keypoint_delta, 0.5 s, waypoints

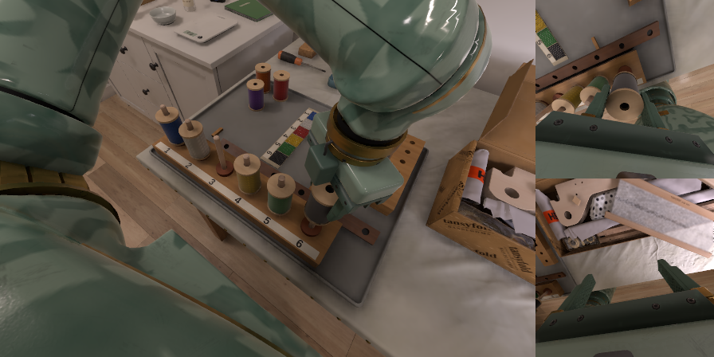R 583 140 -4, 0 100 0, 81 0 -59, 110. L 89 285 152, -2 100 1, 30 2 -95, 50. Base. Head 36 57. Camera 463, 0 84 54, 100 0 0

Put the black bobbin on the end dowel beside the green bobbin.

R500500500 L499563499497500510503500490 B500500500
